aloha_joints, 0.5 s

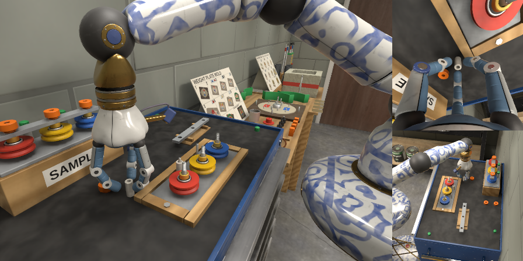R joints -7 54 54 73 -43 73 -59, 517 328 34, 0 0 -100, -50 86 0, 26, tips 0 -21 147, 18 11 147, -18 11 146. Torso joints 574. Base. Camera 234 569 295, 45 -79 -41, -87 -50 1
[-0.120, 0.946, 0.939, 1.278, -0.754, 1.277, -1.038, 0.19, 0.000, -0.021, 0.147, 0.018, 0.011, 0.147, -0.018, 0.011, 0.146, 0.574, 0.000, 0.000, 0.000]

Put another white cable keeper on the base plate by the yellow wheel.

[-0.121, 0.946, 0.938, 1.280, -0.754, 1.274, -1.037, 0.12, 0.000, -0.016, 0.147, 0.014, 0.007, 0.147, -0.014, 0.009, 0.146, 0.574, 0.000, 0.000, 0.000]
